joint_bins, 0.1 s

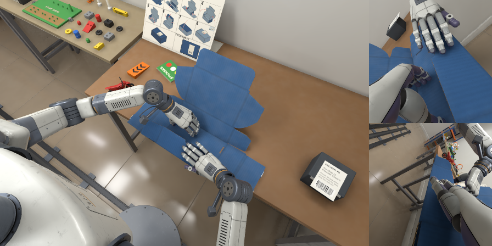R joints -4 28 -12 114 66 -64 -78, 432 -134 776, 40 19 -90, 3 98 21, 30, tips 56 104 74, 26 143 97, 4 156 99, -15 149 92, -40 123 85. L joints 41 26 -54 93 67 -65 -45, 514 22 797, 14 -1 -99, -2 100 -1, 80, tips 15 1 124, 20 -95 125, 4 -94 125, -13 -95 122, -27 -96 106. Torso joints 687. Base. Camera 177 -250 1588, 40 31 -86, 55 -83 -5

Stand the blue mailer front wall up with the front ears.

128 127 127 124 129 131 124 77 128 128 128 128 128 128 128 128 128 127 128 129 128 128 128 128 128 128 128 128 128 128 174 128 128 128 128 128 128 128 128 128 128 128 128 128 128 128 128 128 128 128
